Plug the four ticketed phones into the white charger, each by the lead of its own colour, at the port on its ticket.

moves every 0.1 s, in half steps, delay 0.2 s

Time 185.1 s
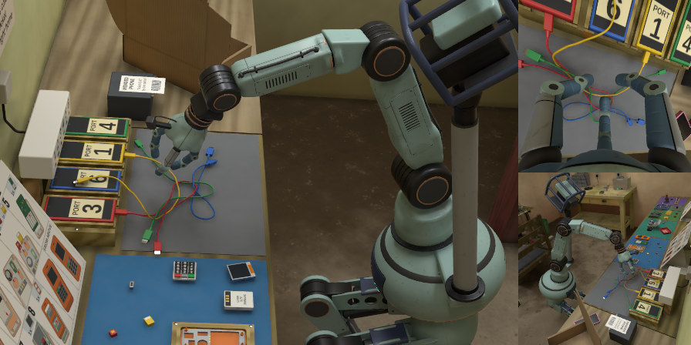C538 R474786619458590512524498597038t500473647i523513646m476514647e583712632

R535508557478550480500
R535510557482552479500
R533514557484552479500
R533518557486554479500
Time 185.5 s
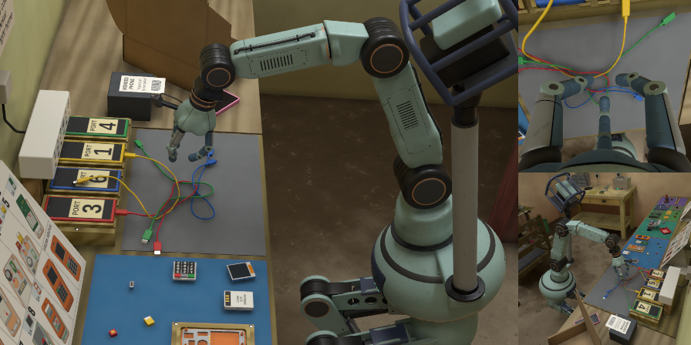C538 R482787632476597507559509581038t500473647i524513646m476514647e583712635

R533522557488554481500
R533528557491554483500
R531534554495552486500
R526538544497544490500
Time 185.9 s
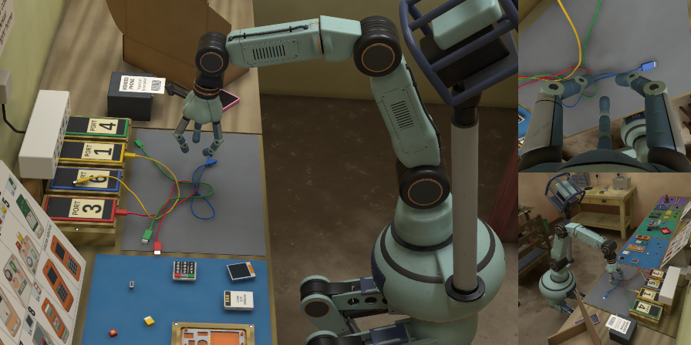C538 R490791644492600502587506549038t500473647i524513646m476514647e581713638

R521538532498534496500
R514530521500520498500
R507518509
R502510504500502500500
